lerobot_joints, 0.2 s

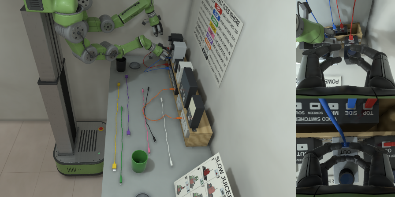R joints -45 22 36 30 -38 -55 -11, 679 188 164, 88 6 -47, -6 100 1, 14, tips 19 -15 130, 18 16 130, -18 6 129, -18 -6 129. L joints 16 -9 85 47 52 -118 -72, 604 298 278, 47 -8 -88, 17 99 0, 18, tips 18 17 131, 18 -17 131, -18 -17 130, -18 16 131. Torso joints 806. Base. Camera 318 -1247 1070, 12 73 -68, 99 -8 9
{"right_j1.pos": -44.5, "right_j2.pos": 21.9, "right_j3.pos": 36.0, "right_j4.pos": 30.3, "right_j5.pos": -37.9, "right_j6.pos": -54.6, "right_j7.pos": -11.3, "right_grip.pos": 11, "right_thumb_x.pos": 18.6, "right_thumb_y.pos": -14.9, "right_thumb_z.pos": 129.8, "right_index_x.pos": 18.4, "right_index_y.pos": 15.5, "right_index_z.pos": 129.7, "right_middle_x.pos": -18.4, "right_middle_y.pos": 5.7, "right_middle_z.pos": 129.3, "right_ring_x.pos": -18.4, "right_ring_y.pos": -5.9, "right_ring_z.pos": 129.4, "left_j1.pos": 16.3, "left_j2.pos": -9.4, "left_j3.pos": 84.8, "left_j4.pos": 46.7, "left_j5.pos": 51.8, "left_j6.pos": -118.1, "left_j7.pos": -72.1, "left_grip.pos": 14, "left_thumb_x.pos": 18.3, "left_thumb_y.pos": 16.6, "left_thumb_z.pos": 130.8, "left_index_x.pos": 18.4, "left_index_y.pos": -17.3, "left_index_z.pos": 130.6, "left_middle_x.pos": -18.4, "left_middle_y.pos": -17.0, "left_middle_z.pos": 130.4, "left_ring_x.pos": -18.4, "left_ring_y.pos": 16.5, "left_ring_z.pos": 130.6, "t1.pos": 806.5, "forward.pos": 0.0, "left.pos": 0.0, "turn_left.pos": 0.0}

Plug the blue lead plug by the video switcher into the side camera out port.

{"right_j1.pos": -44.7, "right_j2.pos": 22.7, "right_j3.pos": 33.9, "right_j4.pos": 30.9, "right_j5.pos": -42.1, "right_j6.pos": -52.9, "right_j7.pos": -8.6, "right_grip.pos": 0, "right_thumb_x.pos": 18.6, "right_thumb_y.pos": 1.6, "right_thumb_z.pos": 119.3, "right_index_x.pos": 18.4, "right_index_y.pos": -9.5, "right_index_z.pos": 112.7, "right_middle_x.pos": -18.4, "right_middle_y.pos": -16.3, "right_middle_z.pos": 111.3, "right_ring_x.pos": -18.4, "right_ring_y.pos": 17.1, "right_ring_z.pos": 111.4, "left_j1.pos": 16.3, "left_j2.pos": -9.2, "left_j3.pos": 84.6, "left_j4.pos": 46.6, "left_j5.pos": 51.7, "left_j6.pos": -118.0, "left_j7.pos": -72.2, "left_grip.pos": 14, "left_thumb_x.pos": 18.4, "left_thumb_y.pos": 16.9, "left_thumb_z.pos": 131.2, "left_index_x.pos": 18.4, "left_index_y.pos": -17.6, "left_index_z.pos": 130.1, "left_middle_x.pos": -18.4, "left_middle_y.pos": -17.0, "left_middle_z.pos": 130.3, "left_ring_x.pos": -18.4, "left_ring_y.pos": 16.2, "left_ring_z.pos": 130.2, "t1.pos": 806.6, "forward.pos": 0.1, "left.pos": 0.0, "turn_left.pos": 0.0}
